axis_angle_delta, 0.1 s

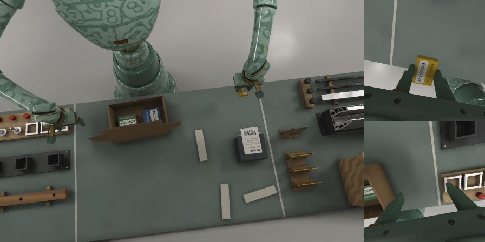R 435 -270 143, 1 1 -100, 0 -100 -1, 88. L 406 476 135, 1 -1 -100, -7 -100 0, 39. Base. Camera 757 143 1160, -24 4 -97, 19 98 0

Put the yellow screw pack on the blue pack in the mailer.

right position: 0.0 0.0 0.0
left position: 0.0 -2.3 0.1; gripper: 3.7
base: 0.0 0.0 0.0
